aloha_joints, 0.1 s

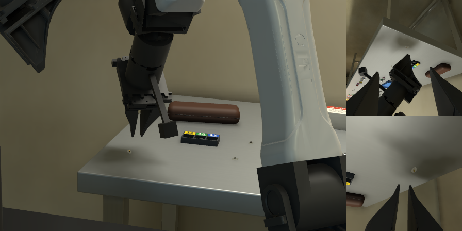R joints 38 25 100 17 95 6, 448 -14 40, 54 30 -79, -49 87 0, 13. L joints 24 -8 108 47 71 -23, 346 129 165, 34 -51 -79, 80 59 -4, 75. Camera -463 -260 332, 94 19 -27, 21 -98 5
[0.418, -0.147, 1.891, 0.819, 1.233, -0.402, 1.00, 0.655, 0.434, 1.743, 0.303, 1.658, 0.109, 0.18]

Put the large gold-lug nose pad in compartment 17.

[0.418, -0.147, 1.891, 0.819, 1.233, -0.402, 1.00, 0.693, 0.450, 1.764, 0.269, 1.711, 0.177, 0.17]
